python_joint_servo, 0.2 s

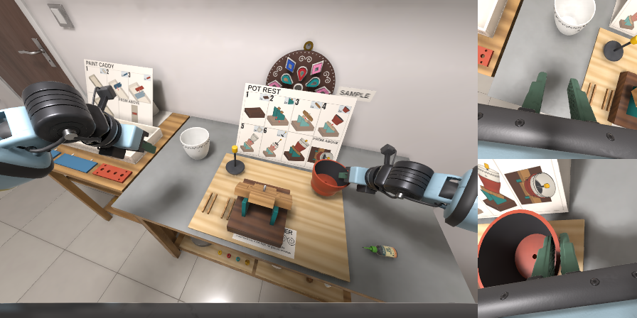R joints 94 71 -93 110 -137 41 69, 555 -366 856, 64 10 -76, -7 -98 -18, 10. L joints 93 58 -60 122 -118 84 48, 527 254 1015, 52 -10 -85, -19 -98 0, 31. Torso joints 433. Base. Head 0 47. Camera 179 0 1343, 68 0 -73, 0 -100 0
right.servo_j([1.635, 1.232, -1.631, 1.914, -2.397, 0.711, 1.198])
right.gripper.move(0.010)
left.servo_j([1.618, 1.006, -1.054, 2.128, -2.053, 1.470, 0.836])
left.gripper.move(0.031)
torso.move(0.433)
base.move(0.000, 0.000, 0.000)
head.move(0.000, 0.819)

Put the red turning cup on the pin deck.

right.servo_j([1.723, 1.207, -1.612, 1.971, -2.266, 0.863, 1.187])
right.gripper.move(0.000)
left.servo_j([1.617, 1.006, -1.055, 2.127, -2.053, 1.469, 0.836])
